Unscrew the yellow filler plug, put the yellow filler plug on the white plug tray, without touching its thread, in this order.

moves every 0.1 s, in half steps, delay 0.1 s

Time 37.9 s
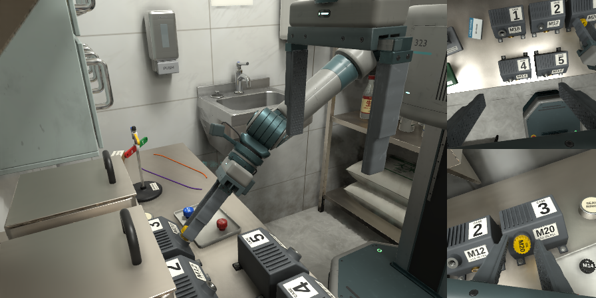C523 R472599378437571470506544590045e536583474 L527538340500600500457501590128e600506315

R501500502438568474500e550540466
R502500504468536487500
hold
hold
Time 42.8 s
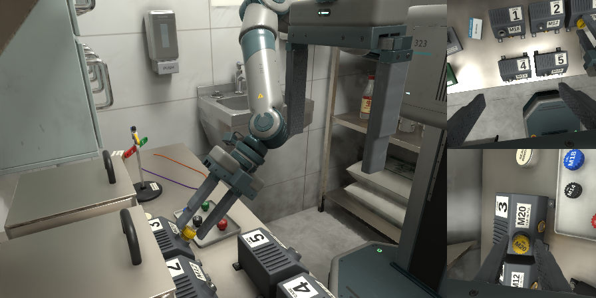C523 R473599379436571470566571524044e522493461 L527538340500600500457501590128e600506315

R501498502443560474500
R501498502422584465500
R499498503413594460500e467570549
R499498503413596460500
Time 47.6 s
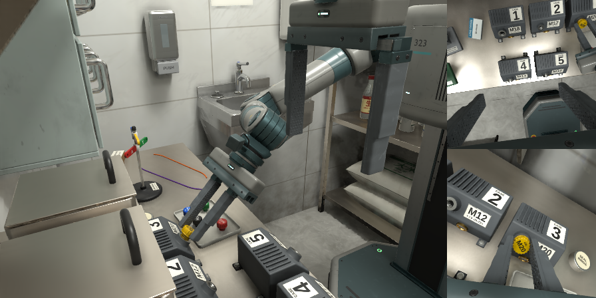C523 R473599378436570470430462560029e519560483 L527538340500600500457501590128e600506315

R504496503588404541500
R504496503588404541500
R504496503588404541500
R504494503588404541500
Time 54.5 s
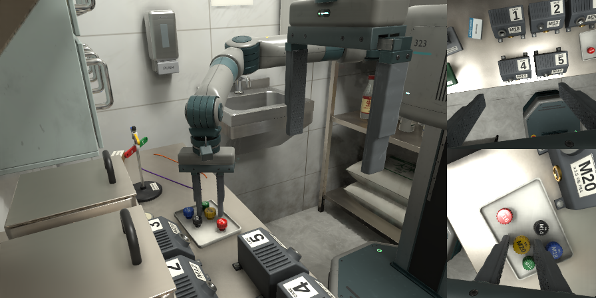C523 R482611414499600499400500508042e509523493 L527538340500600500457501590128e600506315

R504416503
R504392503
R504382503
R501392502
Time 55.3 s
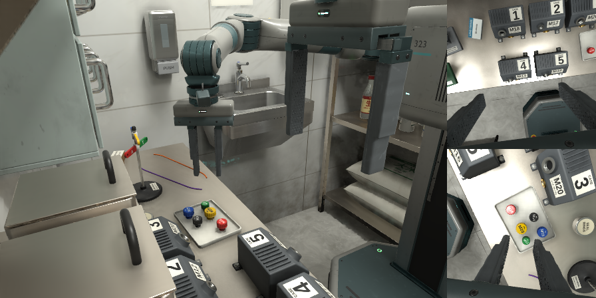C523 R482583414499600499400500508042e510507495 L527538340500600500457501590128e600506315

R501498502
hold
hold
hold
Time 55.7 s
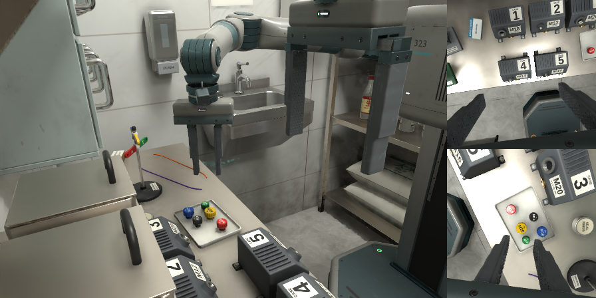C523 R482583414500600499400500508042e510507495 L527538340500600500457501590128e600506315

hold
hold
hold
hold
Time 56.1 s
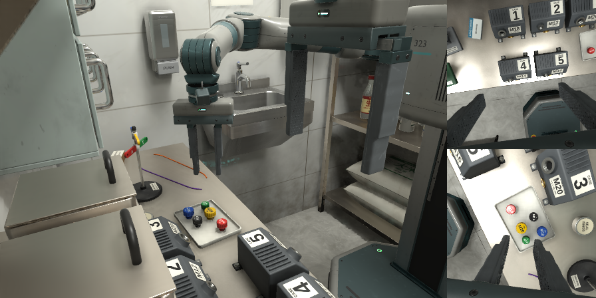C523 R482583414500600499400500508042e510507495 L527538340500600500457501590128e600506315

done
